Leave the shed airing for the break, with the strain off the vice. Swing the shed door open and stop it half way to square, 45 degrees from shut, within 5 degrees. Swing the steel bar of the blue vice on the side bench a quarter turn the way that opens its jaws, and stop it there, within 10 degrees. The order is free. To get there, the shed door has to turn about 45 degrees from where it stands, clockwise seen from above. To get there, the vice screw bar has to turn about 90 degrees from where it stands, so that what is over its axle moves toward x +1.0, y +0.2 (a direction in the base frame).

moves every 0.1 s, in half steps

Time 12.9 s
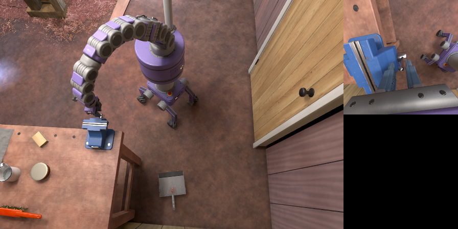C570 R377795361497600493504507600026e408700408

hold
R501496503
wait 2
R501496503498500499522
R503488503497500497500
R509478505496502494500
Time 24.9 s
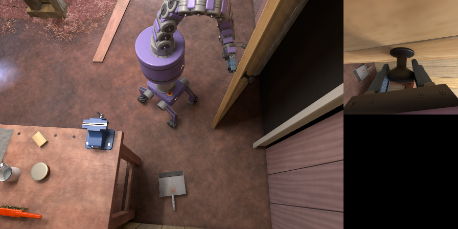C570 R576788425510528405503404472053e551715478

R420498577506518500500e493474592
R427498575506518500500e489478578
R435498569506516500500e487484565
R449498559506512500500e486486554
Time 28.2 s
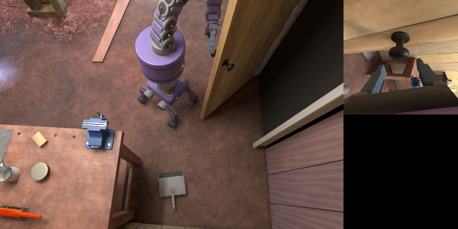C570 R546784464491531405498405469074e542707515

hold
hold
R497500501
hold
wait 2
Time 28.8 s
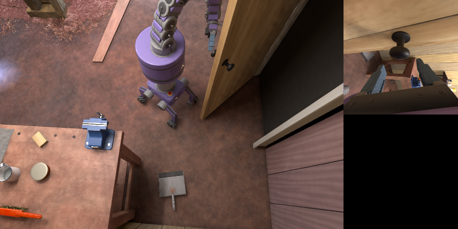C570 R546784464491531405497405469074e542707515

hold
hold
hold
hold
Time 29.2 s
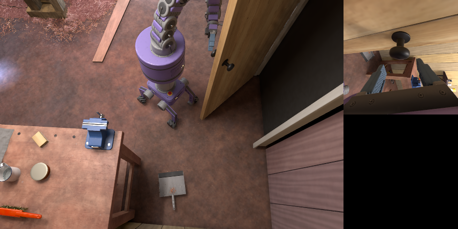C570 R546784464491531405498405469074e542707515

hold
hold
hold
hold
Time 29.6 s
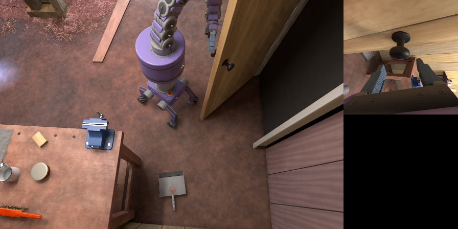C570 R546784464491531405498405469074e542707515

done
